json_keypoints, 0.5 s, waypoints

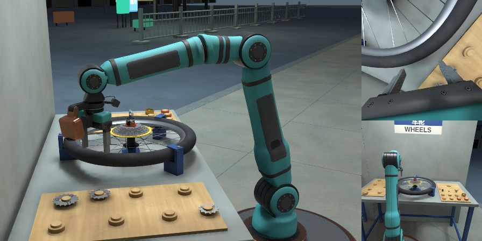R 756 24 123, 0 -1 -100, -64 77 0, 85. Camera 884 1357 601, -29 -92 -28, -95 30 0
{"arm": {"points": [755.9, 24.5, 243.0, 789.2, -16.4, 123.1, 721.8, 63.9, 122.8]}}

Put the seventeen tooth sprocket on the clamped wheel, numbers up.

{"arm": {"points": [865.8, 175.8, 176.0, 912.4, 151.4, 56.1, 819.1, 199.4, 56.0]}}
